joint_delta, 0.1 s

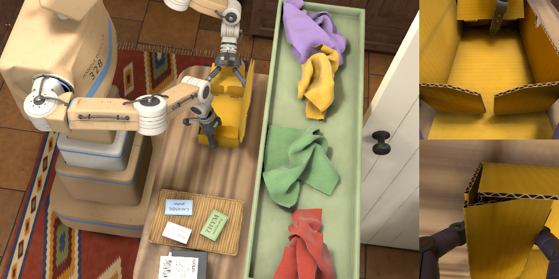R joints 95 -1 -118 70 -59 -1 71, 493 -94 30, 24 1 -97, -4 100 0, 45, tips 0 -20 144, 0 41 146. L joints 67 11 -70 16 -70 43 89, 496 96 37, 5 -88 -47, -100 -6 0, 126, tips 0 83 141, 0 -83 141. Torso joints 467. Base. Camera 581 -975 1646, -6 48 -88, 99 15 1

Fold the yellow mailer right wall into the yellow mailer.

R495466486466477504501480t500509498i500488498 L500500501500500500500500t500502499i500499498 B500500500
